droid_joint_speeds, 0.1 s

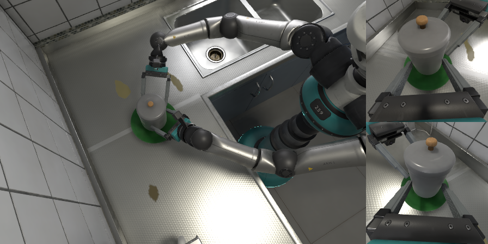R joints 36 60 -30 59 -62 69 -81, 497 -363 905, 48 65 -58, 81 -58 2, 80. L joints 52 -15 -50 51 -126 46 -29, 507 -281 902, 30 -76 -57, -93 -37 1, 80. Torso joints 241. Camera 612 78 1831, -17 -31 -93, -88 48 0

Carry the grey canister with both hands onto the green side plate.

[-0.02, -0.06, 0.00, -0.12, 0.00, 0.00, -0.12, 0.00, -0.05, 0.01, -0.01, -0.05, 0.04, -0.06, -0.09, 0.00, 0.000]
